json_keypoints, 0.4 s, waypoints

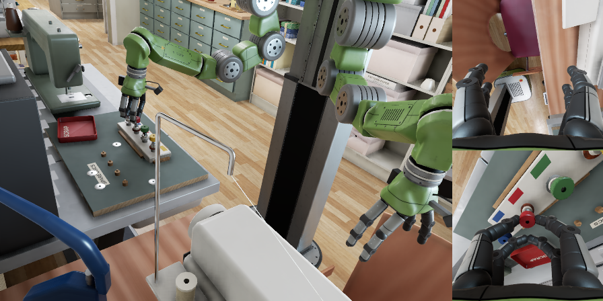R 478 -304 101, 10 -10 -99, 71 70 0, 20, tips 19 -18 146, 18 18 146, -18 5 142, -18 -6 142. L 332 526 181, 0 0 -100, 96 -28 0, 126, tips 18 74 147, 18 -74 147, -18 -74 147, -18 74 147. Base. Camera 904 660 625, -58 -63 -52, -78 61 12
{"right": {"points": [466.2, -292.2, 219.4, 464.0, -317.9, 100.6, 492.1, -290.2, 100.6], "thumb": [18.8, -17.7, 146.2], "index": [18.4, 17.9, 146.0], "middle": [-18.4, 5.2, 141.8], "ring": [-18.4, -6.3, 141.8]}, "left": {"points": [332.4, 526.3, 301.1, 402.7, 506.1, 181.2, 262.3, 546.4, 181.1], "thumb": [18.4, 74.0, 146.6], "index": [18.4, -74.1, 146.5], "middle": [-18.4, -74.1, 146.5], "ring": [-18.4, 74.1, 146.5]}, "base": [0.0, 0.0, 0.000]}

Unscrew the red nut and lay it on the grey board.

{"right": {"points": [466.7, -292.2, 220.0, 484.3, -303.0, 101.1, 482.1, -278.6, 101.1], "thumb": [18.4, -3.8, 141.1], "index": [18.4, -2.1, 138.0], "middle": [-18.4, -0.9, 138.7], "ring": [-18.4, 0.7, 138.8]}, "left": {"points": [332.5, 526.4, 301.0, 402.7, 506.3, 181.1, 262.3, 546.5, 181.0]}, "base": [0.2, 0.0, 0.000]}
